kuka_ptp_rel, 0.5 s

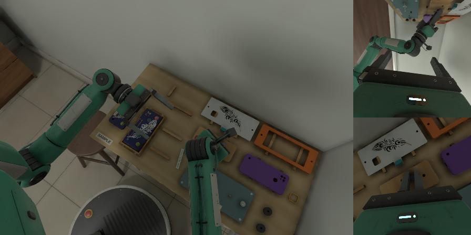R joints 34 6 -63 80 2 -72 -121, 628 46 35, 59 4 -81, 8 -100 1, 13. L joints -9 7 16 116 86 -86 -78, 450 187 198, 34 -92 -19, 94 32 13, 110. Torso joints 772. Base. Camera 365 -61 804, 21 34 -91, 84 -55 -1

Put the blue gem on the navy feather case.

R: PTP_REL {A1 -1.35, A2 2.48, A3 3.10, A4 7.02, A5 4.12, A6 0.35, A7 -1.68}
R: GRIP(8.9)
L: PTP_REL {A1 -0.02, A2 -0.01, A3 -0.01, A4 0.06, A5 -0.02, A6 0.01, A7 0.03}
